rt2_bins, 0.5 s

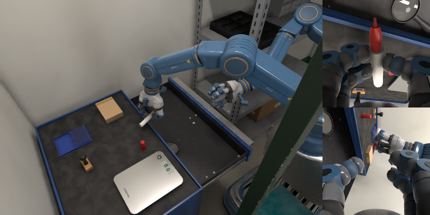R 358 307 249, 25 95 -20, 5 19 98, 34, tips 0 -29 116, 15 27 117, -15 27 117. L 480 552 204, -5 17 -98, -94 -34 -1, 12, tips 0 18 107, 15 -16 109, -15 -16 109. Camera -116 837 902, 61 -35 -71, -54 -84 -6

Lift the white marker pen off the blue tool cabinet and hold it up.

0 128 128 128 128 128 128 179 128 128 128 128 128 128 128 128 128 103 49 141 120 152 224 255 128 128 128 128 128 128 128 128 128
